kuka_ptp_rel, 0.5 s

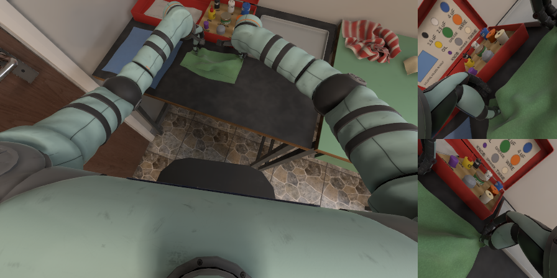R joints 68 16 -58 59 49 -84 95, 635 -43 25, 0 0 -100, 97 -23 0, 0, tips 14 38 103, 19 48 104, 3 42 103. L joints 54 16 -20 55 43 -69 29, 670 140 17, 0 0 -100, -98 22 0, 32, tips 13 -17 104, 18 -61 105, 4 -62 106. Torso joints 252. Base. Head 8 66. Camera 110 9 548, 29 6 -95, 14 -99 -2

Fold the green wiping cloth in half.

L: PTP_REL {A1 -0.21, A2 -0.06, A3 -0.12, A4 -0.25, A5 -0.22, A6 0.55, A7 -0.20}
L: GRIP(32.1)
